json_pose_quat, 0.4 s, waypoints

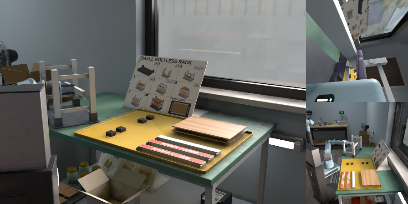R 472 -165 148, 14 -99 0, 1 1 100, 25. Base. Camera -1157 -288 492, 95 -16 -26, -17 -99 0
{"arm": {"position": [0.472, -0.165, 0.148], "rotation": [0.707, 0.703, 0.054, 0.048], "gripper": 0.025}, "base": [0.000, 0.000, 0.000]}

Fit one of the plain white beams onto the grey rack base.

{"arm": {"position": [0.472, -0.165, 0.134], "rotation": [0.705, 0.705, 0.058, 0.047], "gripper": 0.015}, "base": [0.000, 0.000, 0.001]}
